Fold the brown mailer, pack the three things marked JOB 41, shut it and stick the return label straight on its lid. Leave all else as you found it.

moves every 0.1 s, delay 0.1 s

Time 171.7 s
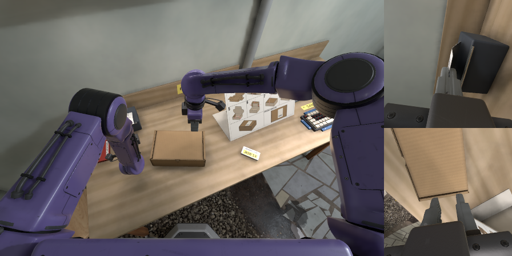C555 R504636352500600500502500600028e567546309 L425652368464507593503600493000e453566312 E500555

L547477457506517502500e509489497
L555492452502521500500e513500497
L559497452501521500500e516505497
L563501457501519500500e517509497
L567504463501515500500e519512496
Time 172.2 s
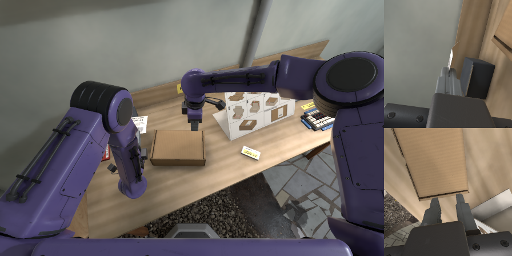C555 R504635352500600500502500600028e568546309 L447643349490501600500600499000e458560310 E500555

L570509473e521515495
L572512481500505500500e523518493
L572515487
L568514490e524520491
L547510493e516513493
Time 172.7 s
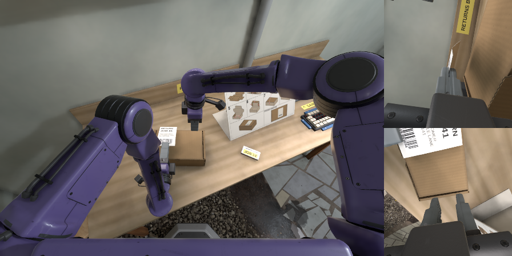C555 R504635352500600500502500600028e568546309 L478648339501500600500600500000e467567308 E500555

Le506508497
L504501499
hold
hold
hold
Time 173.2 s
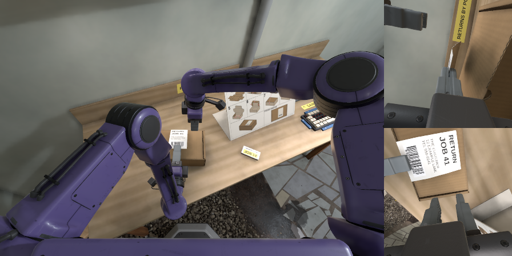C555 R504635352500600500502500600028e568546309 L487649337501500600500600500000e471570306 E500555

hold
R487512501 L500509500498500500500
R473524502499499500500 L499518501496499500500
R462538502 L498522502490499500500
R461543502 L498518502485500500500
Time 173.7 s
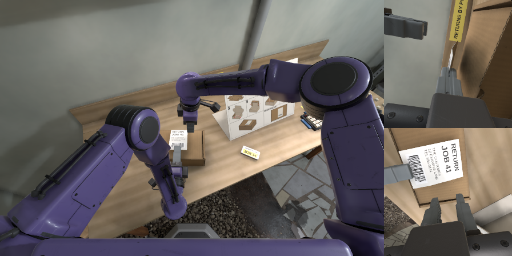C555 R498640353500600500501500600028e563549310 L486653338501503600500600497000e469572307 E500555

R467545500 L499512501480500500500
R475541499e474534501 L500509500479500500500
R486533499 L501506500480500500500
R494525500 L501504500483501500500e466485506
R499519501 L501502500489501500500e483489502
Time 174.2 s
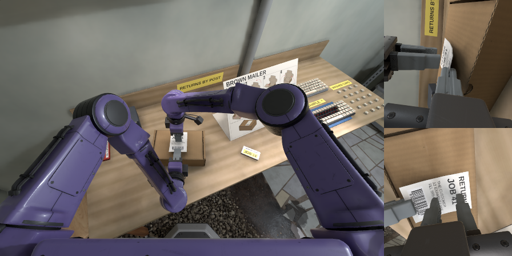C555 R487659353500600499501501600028e549564312 L486659338500532595500595468000e452570312 E500555

R500514500 L501500500494501500514
R500509500 L500497499
L500493497
L500492483499500500500
R500501499 L497491470497500500500
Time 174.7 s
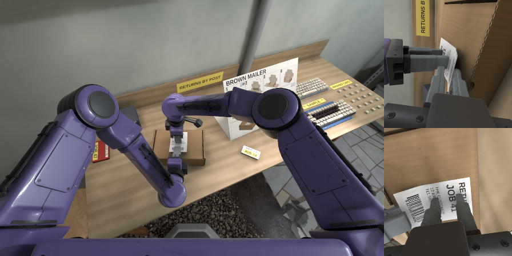C555 R486662353500600500501500600028e548567312 L486657337501540592499592460014e447565313 E500555

R500494497 L487490460
R500486492500500500488 L472489460499500500526e509489498
R500481481 L457488471502499500500e505488498
R500484471 L447488485504499500500e497488499
R500496465 L442489500506499500500e494487499
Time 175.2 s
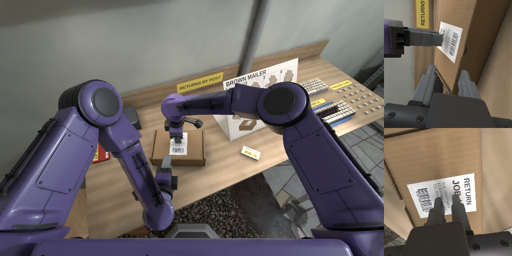C555 R486658349500600500501500600016e549563312 L476653322501541591499591459040e451561312 E500555

R500507467 L441490507506500500500e491489499
R500516477499500500500 L441490510506500500500e492490499
R500519489 L441490510506499500500e493495499
R500515497 L441490510506499500500e494497500
R500507500 L441490510506499500500e494502500
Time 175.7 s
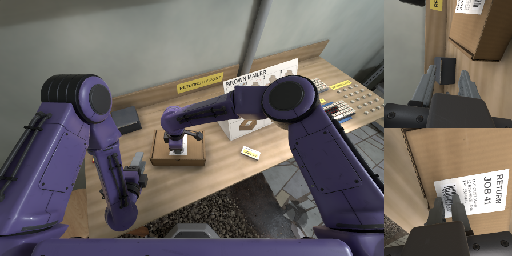C555 R487662338500600500501500600016e551559311 L449648325501532595500595468040e448556311 E500555

R500490500 L441490509506500500500e494505501
R502475501500500500512 L445491509506500501500e493508502
R511458504 L462493506
R523449507500500500529 L482496503
R537449510e540467494 L497499500501499500500
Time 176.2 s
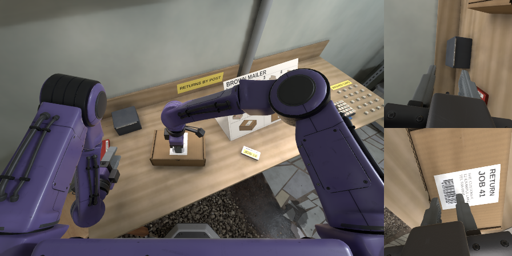C555 R489653339500600500501500600042e553555311 L427644328502525597499597475040e445557312 E500555

R545452512e546472492
R550457513
R548461513 L500500500
R534474508
R516487503
